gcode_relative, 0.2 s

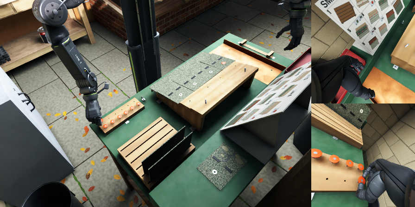R 262 -549 856, 0 0 -100, 86 -50 0, 8, tips 14 24 90, 15 52 91, 5 37 59, -8 34 53, -18 33 48. L 616 279 1037, -34 0 -94, -88 34 32, 60, tips 12 -3 105, 18 -75 105, 3 -76 105, -10 -76 102, -23 -76 91. Base. Camera 892 -677 1625, -53 38 -76, 65 75 -8

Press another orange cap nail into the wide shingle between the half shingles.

T1 G91 G1 X0.9 Y2.1 Z19.7 A0.0 B0.0 C0.0 S0.0
T1 M100 (index) 0.5 -1.3 0.3
T1 M100 (middle) 0.0 0.0 -1.6
T1 M100 (ring) 0.0 0.0 -1.6
T1 M100 (little) 0.9 0.0 -1.4
T2 G91 G1 X0.0 Y0.0 Z0.0 A0.0 B0.0 C0.0 S60.0
